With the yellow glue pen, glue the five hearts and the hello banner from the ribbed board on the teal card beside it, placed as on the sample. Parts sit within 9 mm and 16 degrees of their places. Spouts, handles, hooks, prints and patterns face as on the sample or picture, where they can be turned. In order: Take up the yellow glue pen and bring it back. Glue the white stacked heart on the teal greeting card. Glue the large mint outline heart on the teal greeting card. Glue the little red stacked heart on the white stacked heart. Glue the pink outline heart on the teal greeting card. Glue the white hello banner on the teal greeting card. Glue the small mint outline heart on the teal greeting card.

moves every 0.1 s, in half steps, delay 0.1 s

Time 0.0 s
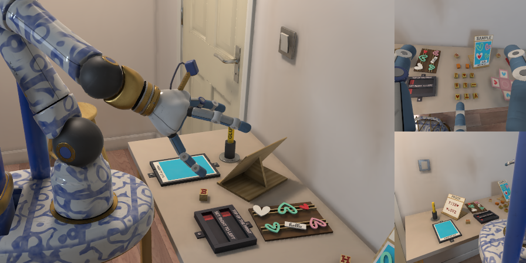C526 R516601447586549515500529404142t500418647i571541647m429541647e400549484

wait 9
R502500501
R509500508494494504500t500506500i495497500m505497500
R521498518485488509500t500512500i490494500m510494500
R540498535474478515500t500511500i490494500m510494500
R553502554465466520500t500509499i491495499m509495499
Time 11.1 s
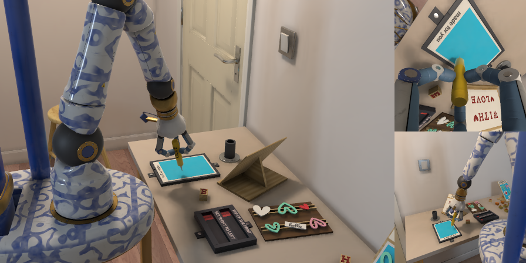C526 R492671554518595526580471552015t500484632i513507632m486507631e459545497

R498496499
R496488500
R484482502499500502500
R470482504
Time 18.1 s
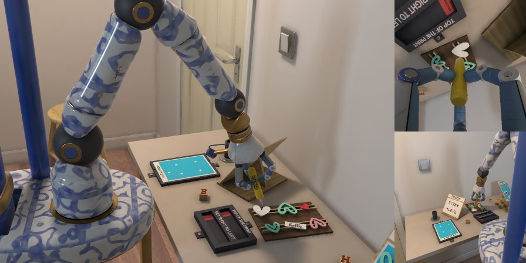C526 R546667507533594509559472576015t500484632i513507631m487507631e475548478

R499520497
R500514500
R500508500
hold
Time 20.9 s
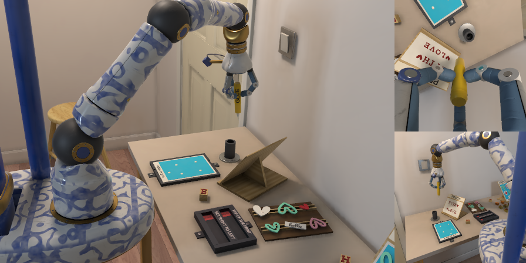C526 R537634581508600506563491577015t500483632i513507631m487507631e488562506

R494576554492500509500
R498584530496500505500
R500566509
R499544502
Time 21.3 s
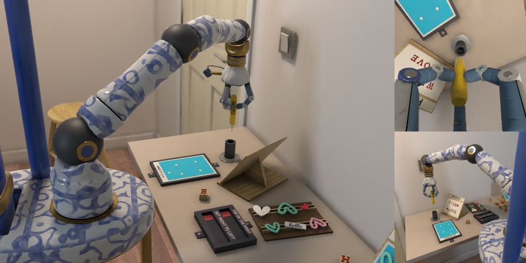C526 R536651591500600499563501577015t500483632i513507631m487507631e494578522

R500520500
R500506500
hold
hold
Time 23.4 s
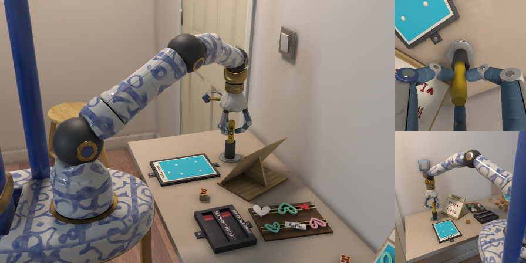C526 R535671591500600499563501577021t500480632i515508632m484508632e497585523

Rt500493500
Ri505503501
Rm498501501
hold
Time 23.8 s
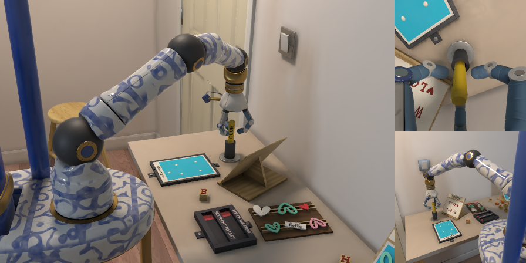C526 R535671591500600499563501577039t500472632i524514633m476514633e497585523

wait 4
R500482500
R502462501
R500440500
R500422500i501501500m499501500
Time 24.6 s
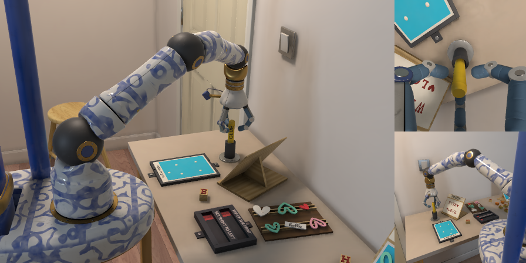C526 R536667591500600499563501577039t500472632i524513633m476514633e497583523

R500410496501500498500
R504406486502502496500e487464475
R507416464507506490500
R512432438513512484500
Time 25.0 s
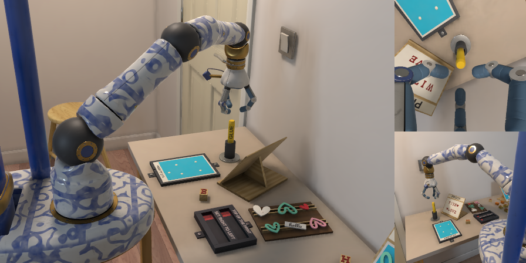C526 R536648589502600500564499577041t500472632i525514633m475514633e494576520

R513456414518514479500
R517482401521516476500
R518502392520518478500
R516510392518518484500
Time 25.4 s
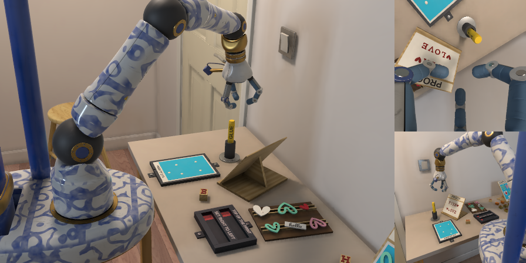C526 R540638573518598512569479569041t500472632i525514633m475514633e484557500

R518514392513518490500
R522514394510518498500
R523514397504518506500
R523514397496518514500
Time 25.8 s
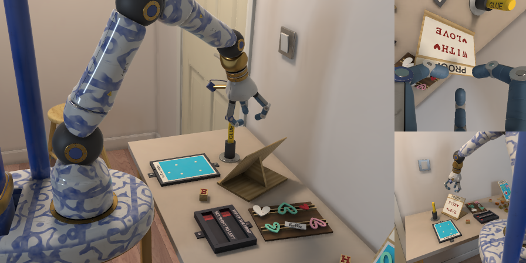C526 R544641549528594520576465556041t500472632i525514633m475514633e473548486

R523516397490518522500
R524522399486516527500
R522540409484514526500
R519560421485514524500
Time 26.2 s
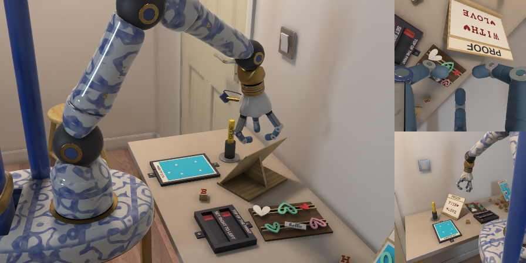C526 R549645526517598512586480546041t500472632i525514633m475514633e477549480

R514578438488512519500e560538487
R511590455490508513500
R506598470494506508500
R503600482496504505500
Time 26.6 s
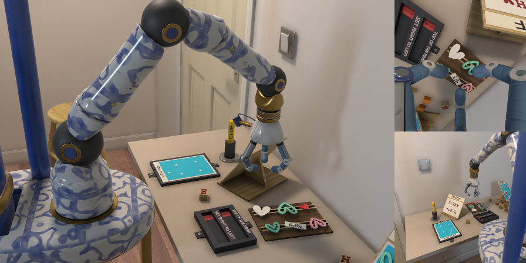C526 R552661512502600502592497540041t500472632i525514633m475514633e489557477

R500600489497502503500
R501594494
R499572497
R498544499
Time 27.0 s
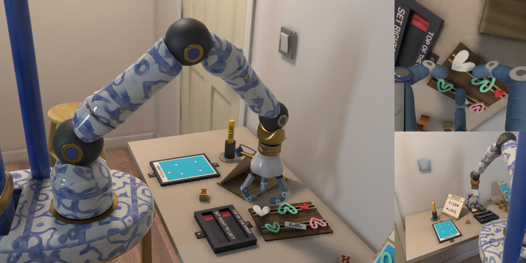C526 R553683509499600500592501538041t500472632i525514633m475514633e500567479

R498520499
R500506500
hold
hold
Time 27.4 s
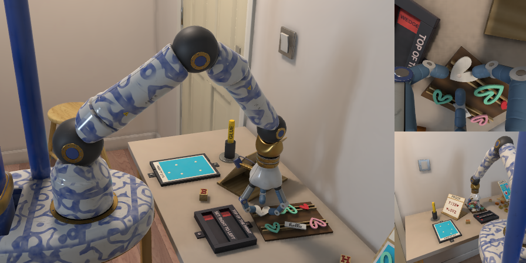C526 R553690509500600500593500538041t500472632i525514633m475514633e503570480

hold
R500504500
R500508500
R500510500
R499510502
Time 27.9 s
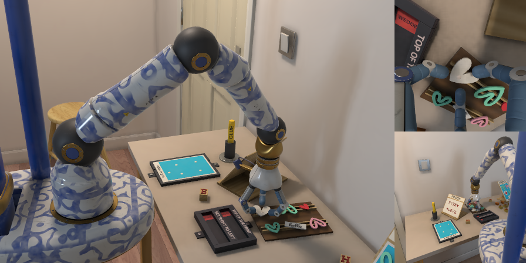C526 R553691509500600500593500538041t500472632i525514633m475514633e503570480

R499506502
hold
hold
Rt500505500i495497500m505497500
hold
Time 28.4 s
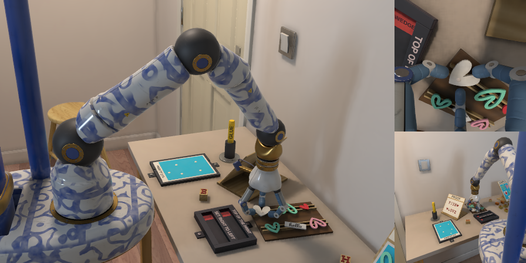C526 R553692509500600500593500538041t500472632i525514633m475514633e504571480

hold
Rt500503500i496497500m504497500
Ri497498500
Rt500503500
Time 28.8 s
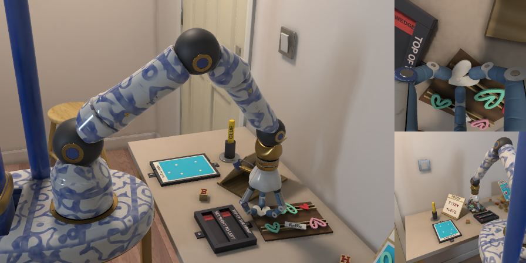C526 R553692509500600500593500538029t500477633i519511633m481511633e504571480

Rt500500499i497498498m503499498
hold
hold
hold
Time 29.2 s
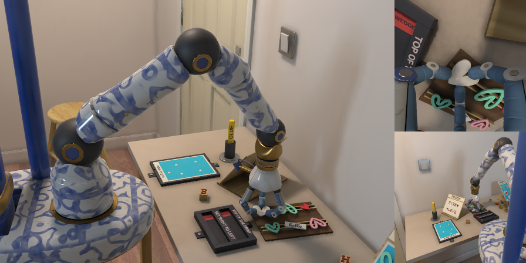C526 R553692509500600500593500538029t500477633i519510633m481510633e504571480

R500492500
R500478500
R500452500
R500430500
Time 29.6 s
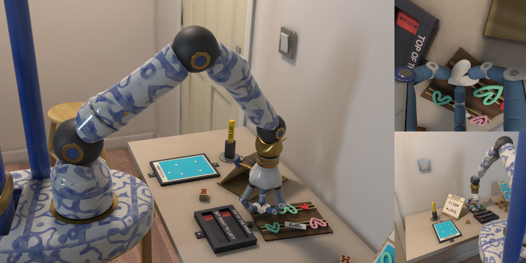C526 R553689509500600500593500538029t500477632i519510633m481510633e503570480

R500414500499502497500
R496406505501504498500
R491404511503506499500
R484408517504508495500
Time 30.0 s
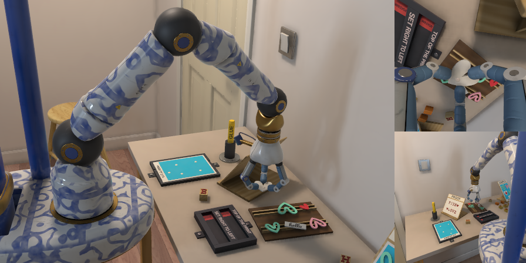C526 R552669510501600501593498536029t500477632i519510633m481510633e494561479

R472414529508514492500
R458424543512522488500m502499499
R442444558516528483500
R430466570521534483500
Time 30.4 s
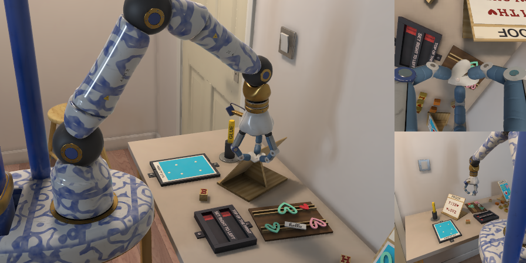C526 R545651518510599507597488523029t500477632i519510633m481510633e479550479

R426484575522536485500
R425494577521536487500
R425500578518536495500
R425500578514536502500
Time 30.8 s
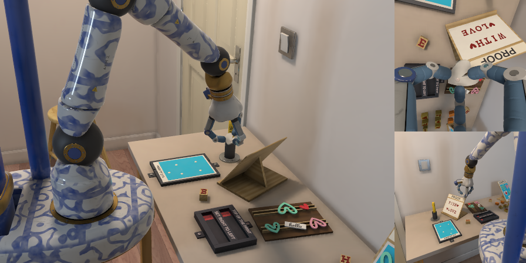C526 R528648535525595517597476493029t500476632i519510633m481510633e461543483

R426500579509536508500
R426500581504538515500
R428502580499538522500
R428506580493538525500e539516541
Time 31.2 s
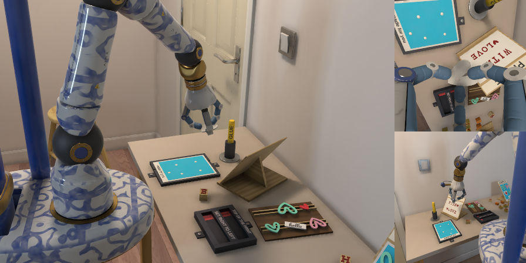C526 R512648552522596515592484465029t500476632i519510633m481510633e456542488

R432520577491536526500
R439540571489534526500
R449566558491528520500
R462586542492520514500
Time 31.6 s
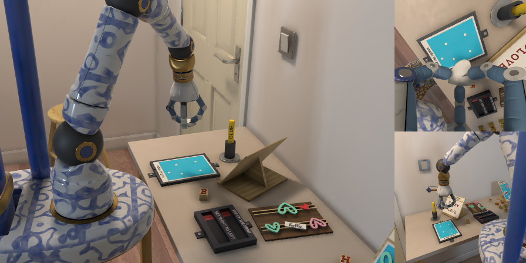C526 R497655568507600504582497443029t500476632i519510633m481510633e466548500

R475596526496512509500
R487600516498508506500
R493600506
R497594501
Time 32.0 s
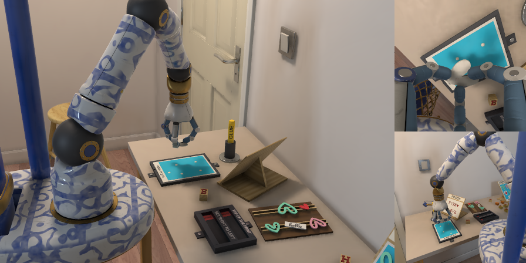C526 R492676573500600499576499435029t500476632i519510633m481510633e475558515

R498572499e523534527
R500546500
R501520498i497499498
hold
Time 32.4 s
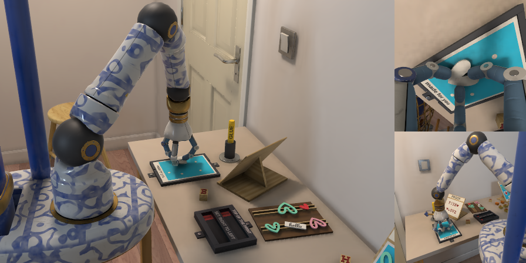C526 R492691574500600499576499435029t500476632i519510633m481510633e480566522

hold
R500500500
hold
hold
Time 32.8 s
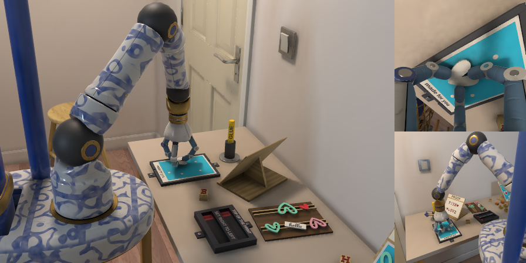C526 R492691574501600499576499436029t500476632i519510633m481510633e480566522

hold
R502504501
R502508501501498503500
R502510501
R500508500
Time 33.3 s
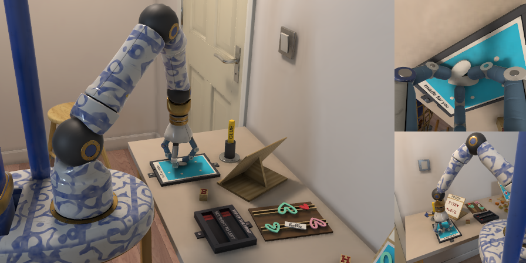C526 R492692574500600500577500436029t500476632i519510633m481510633e481567523

hold
Rm501500499
Ri499500500m501500500
Rt500499500i501500500m499500500
Rt500498500i502501500m499501500
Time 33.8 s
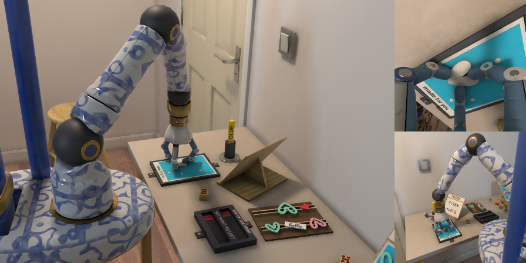C526 R492693574500600500577500436029t500476632i519510633m481510633e481568523

Rt500497500m498501500
Rt500497500i504503500m496503500
hold
Ri502502500
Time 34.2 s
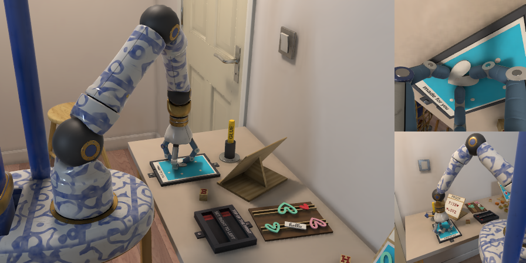C526 R492693574500600500577500436035t500473632i522512633m478512633e481568523

hold
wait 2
R500488500
R500470500t500498500i502501500m498502500
R500444500t500497500i503502500m497502500
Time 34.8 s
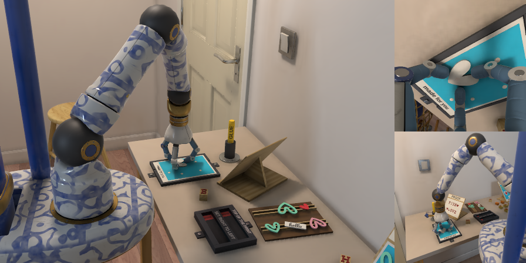C526 R492692574500600500577500436038t500473632i523513633m476513633e481567523

R502422501
R505412498501500498500
R506408496
R513408490502500496500
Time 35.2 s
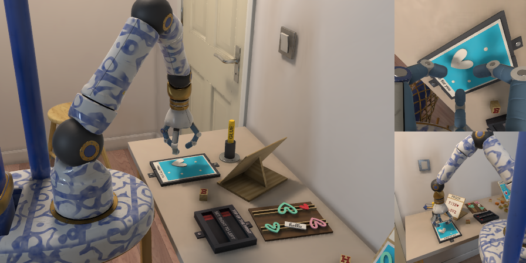C526 R492676574500600501577500436044t500470632i526515633m474515633e476559515

R522412484504498495500
R536418472506496492500
R547426462508494486500
R562446453512494483500
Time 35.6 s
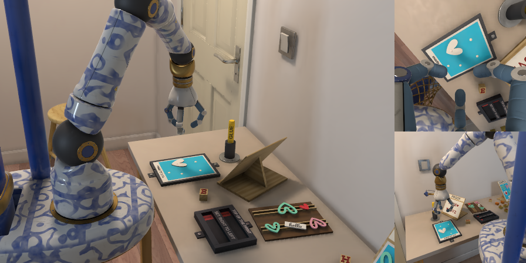C526 R497657570505600504578499438045t500470632i526515633m474515633e469550504

R575464443513494480500
R582482437512492477500
R581494435511492479500
R582500437509494484500
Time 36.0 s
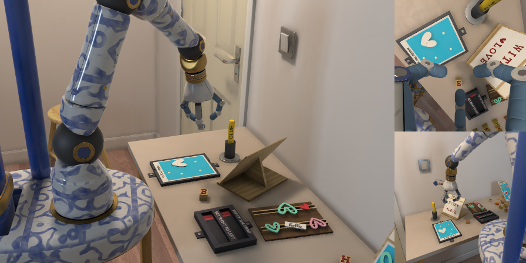C526 R513648558519597514581493441045t500470632i526515633m474515633e462545493

R584500436506494487500
R584500436501492494500
R584500438496492498500e543512475
R587500440492492503500
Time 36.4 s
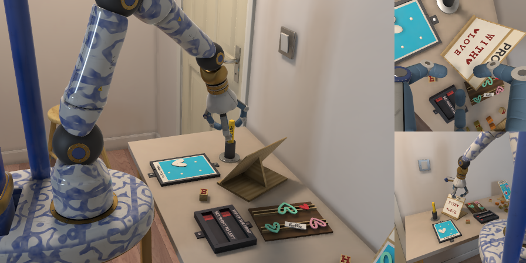C526 R532648544526594520583488446045t500470632i526515633m474515633e464544487

R588500438490492509500
R585502439487494516500
R585508439483494519500
R581526444483492519500
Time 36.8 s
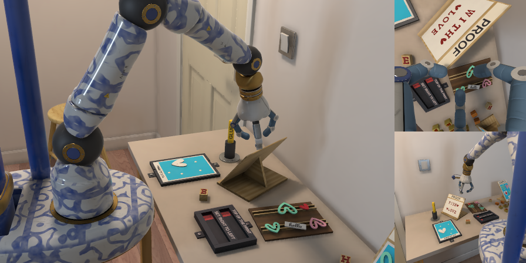C526 R551648531518597514587491451045t500470632i526515633m474515633e479550483

R575546448484492517500
R561566459487494514500
R544582469491496511500
R528594480493498506500
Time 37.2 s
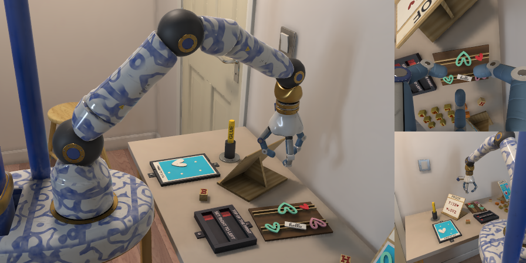C526 R567658519504600504590498457045t500470632i526515633m474515633e497564483

R516600489497500503500
R506596496
R501588498
R500568500
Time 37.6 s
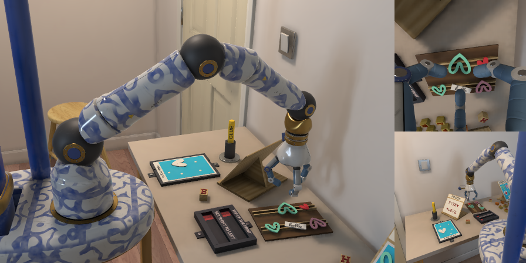C526 R571679516499600500591501458045t500470632i526515633m474515633e508576485

R500544500
R499520502
hold
hold
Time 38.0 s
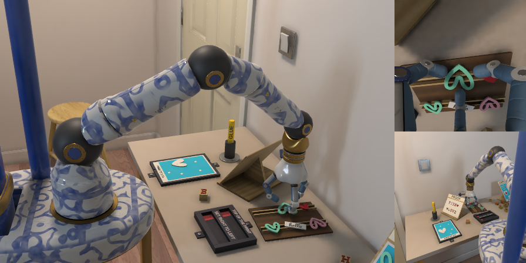C526 R571690516500600501591500458045t500470632i526515633m474515633e511581486

hold
hold
R499504493498500499500
R498508488e504502491
R499510493
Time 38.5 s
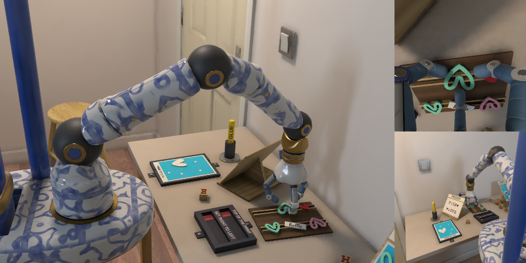C526 R571690515501600500591499458045t500470632i526515633m474515633e511581486

R499510497
R498506499
hold
hold
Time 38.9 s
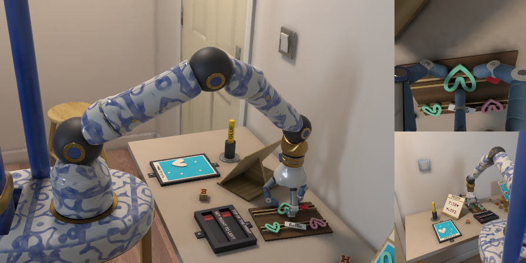C526 R571692514500600500591500458045t500470632i526515633m474515633e511582485

Ri497499500m503499500
Rt500506500i496497500m505498500
Rt500509500i496497500m505497500
Rt500506500i496497500m504497500
Rt500503500i495498500m504497500
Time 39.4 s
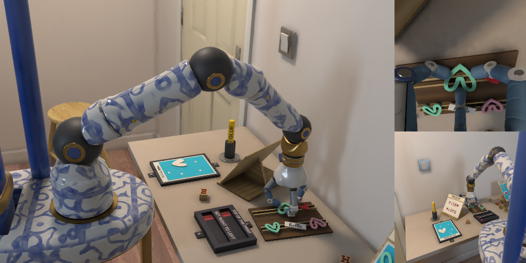C526 R571692514500600500591499458034t500476632i523513633m478513633e511582485

Rt500498500i499500499m501499499
Rt500500499i498499498m503498498
Rt500500499m503499498
Rt500502499i497498499m504499498
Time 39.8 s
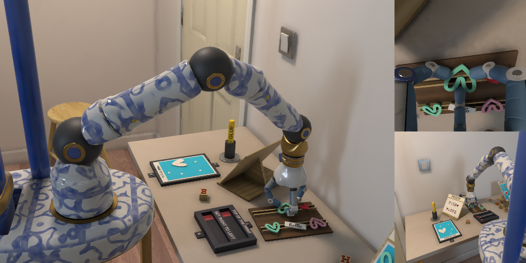C526 R571692514500600500591499458032t500476632i521512632m479511633e511582485

hold
hold
R500490500
R500478500
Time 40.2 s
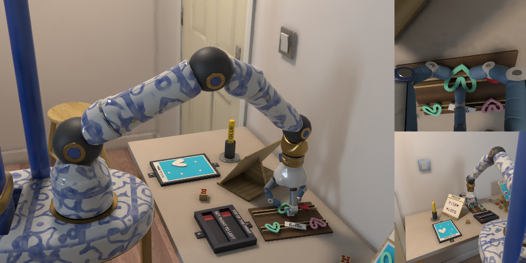C526 R571692514500600500591500458032t500476632i521512633m479512632e511582485

R500452500m503498499
R500428500
R499412502
R496406505500496500500
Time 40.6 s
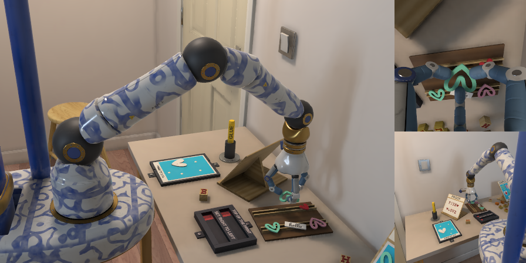C526 R571680514501600500591499458032t500476632i521512633m479512633e508577484

R489404510502488496500
R481406518505482493500
R467412531507470490500
R452424545507454483500
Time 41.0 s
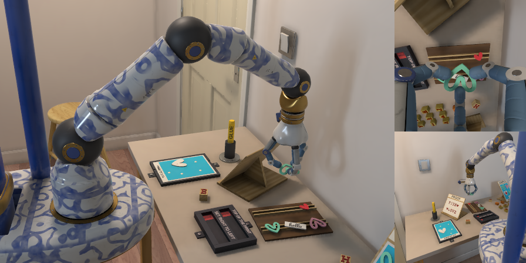C526 R567659518505600503595496468032t500476632i521512633m479511633e499566483

R438446558508440477500
R427466568506432472500e428450486
R422484573502428470500
R421496577497424471500
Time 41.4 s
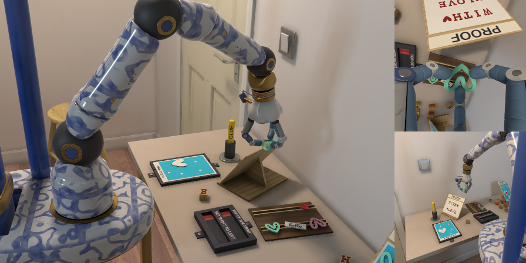C526 R553648531521597513597478513032t500476632i521512633m479511633e484553480

R420500579491424476500
R421500577486426483500
R423500578481428489500
R425500578476426494500
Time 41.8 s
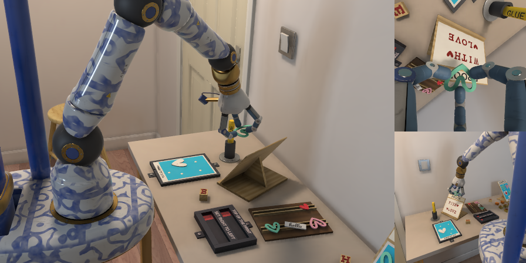C526 R536648549528594519568467565032t500476632i521512633m479511633e474548483

R425502578472426503500i496499498
R425504578471426511500
R430520576473428517500
R434540572475432517500
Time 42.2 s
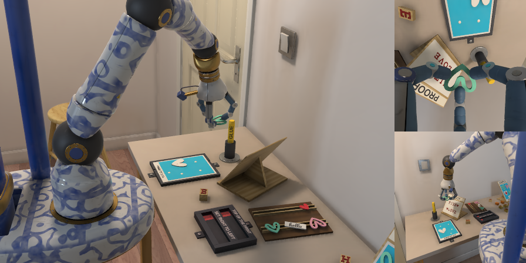C526 R519649566516598511522486597032t500476632i521512632m479511633e479551490

R444564559482444516500
R458584543487458514500e557566555
R473596527493472510500e549564547
R484602517498484506500e537556540
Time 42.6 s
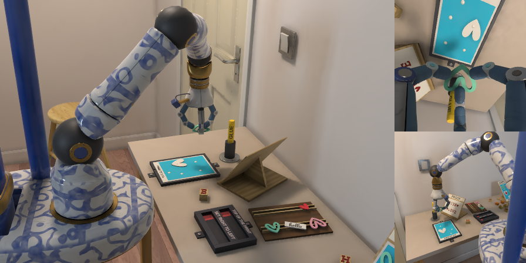C526 R508665577502600500484500599032t500476632i521512632m479511633e492565504

R491602507499492502500
R497594501
R501572498
R499546497
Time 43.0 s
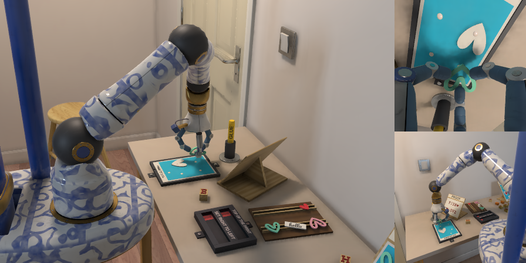C526 R506686579500600499478501598032t500476632i521512632m479511633e499576512

R498522499
hold
hold
hold
hold
